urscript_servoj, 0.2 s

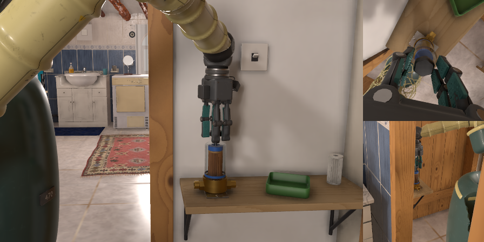R joints 133 3 71 97 133 74 45, 563 240 989, -1 -1 -100, 58 -82 0, 46. Torso joints 440. Camera 665 -703 1194, -20 96 -18, 98 20 0
servoj([2.3175, 0.0523, 1.2460, 1.6978, 2.3177, 1.2920, 0.7889])
rq_move(151)
set_torso([0.440])

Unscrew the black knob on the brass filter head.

servoj([2.3969, 0.0237, 1.1633, 1.7028, 2.4046, 1.2215, 1.1953])
